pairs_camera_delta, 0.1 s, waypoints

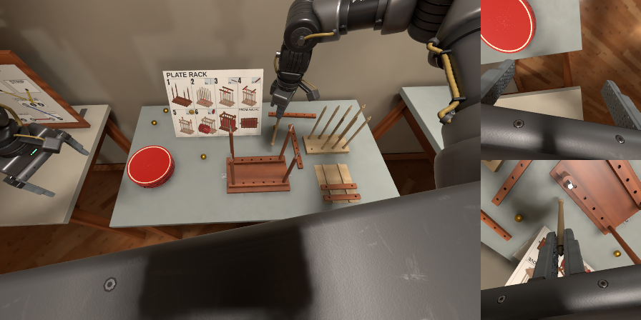R 138 -162 672, 0 48 88, -48 77 -42, 9. L -439 27 487, 0 48 88, -33 83 -45, 110. Base. Head -11 61. Camera 1573, 0 -48 -88

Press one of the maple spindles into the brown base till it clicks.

R: position x=-77 y=+24 z=-13 rotation rx=-0.4 ry=-0.3 rz=+0.0 grip=-8 | L: position x=+0 y=+0 z=+0 rotation rx=+0.1 ry=+0.3 rz=-0.1 | base forward=+1 left=+0 turn_left=+0.0
